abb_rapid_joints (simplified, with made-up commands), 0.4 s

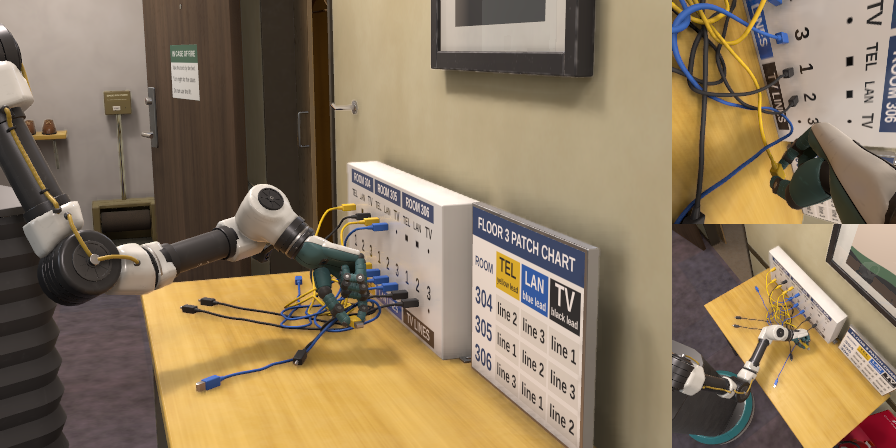R joints 7 23 89 -22 -70 12, 438 -510 71, -20 -59 -78, 95 -33 0, 3, tips 17 34 124, 16 59 125, 6 45 63, -10 42 56, -22 42 51. Torso joints 444. Base. Camera -567 -1503 496, 69 70 -19, 71 -70 -2
MoveAbsJ [6.6,23.4,89.2,-21.7,-69.7,11.6], v10, fine, tool0;
g_MoveTo 3.0;
Set_thumb [16.8,34.1,123.9];
Set_index [15.7,59.1,125.1];
Set_middle [6.4,45.0,62.8];
Set_ring [-9.9,42.4,56.0];
Set_little [-21.8,41.7,51.1];
Set_torso [443.9];
Set_base [0.0,0.0,0.0];

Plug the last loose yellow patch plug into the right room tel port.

MoveAbsJ [2.0,27.9,98.8,-10.4,-64.9,-0.8], v150, fine, tool0;
g_MoveTo 0.0;
Set_thumb [15.8,45.0,119.9];
Set_index [17.7,48.1,121.1];
Set_middle [6.3,45.0,62.6];
Set_ring [-9.9,43.4,56.0];
Set_little [-21.4,41.7,51.2];
Set_base [0.0,-0.1,0.0];
